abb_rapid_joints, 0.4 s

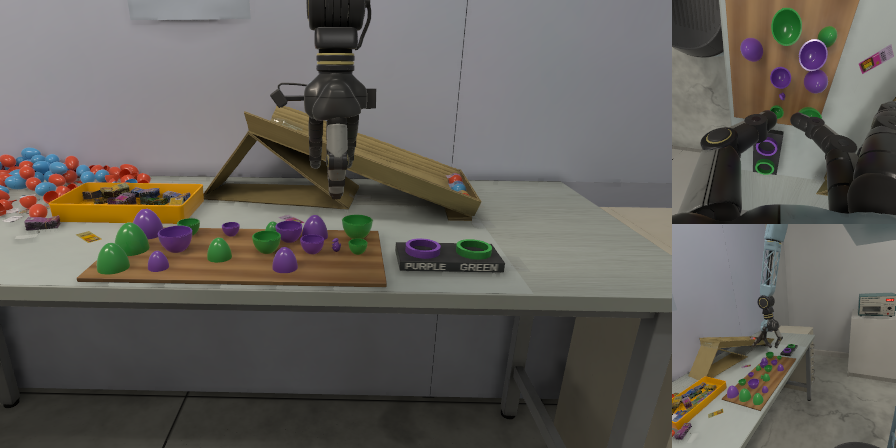R joints 28 80 9 89 -37 17 -1, 640 -238 131, -5 -1 -100, 98 17 -5, 18, tips 0 -22 176, 30 122 159, 0 19 178, -30 122 159. Torso joints 908. Camera -148 -324 355, 93 10 -35, 11 -99 1
MoveAbsJ [28.5,79.6,8.7,88.7,-37.2,17.3,-0.6], vmax, fine, tool0;
g_MoveTo 17.9;
Set_thumb [0.0,-22.0,175.9];
Set_index [30.3,122.5,159.0];
Set_middle [0.0,19.1,177.9];
Set_ring [-30.3,122.2,159.2];
Set_torso [908.4];

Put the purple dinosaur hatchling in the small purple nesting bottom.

MoveAbsJ [28.5,80.3,8.6,88.3,-37.2,17.1,-0.7], vmax, fine, tool0;
Set_thumb [0.0,-22.2,176.0];
Set_index [30.3,124.9,156.5];
Set_middle [0.0,19.5,178.7];
Set_ring [-30.3,126.0,156.3];
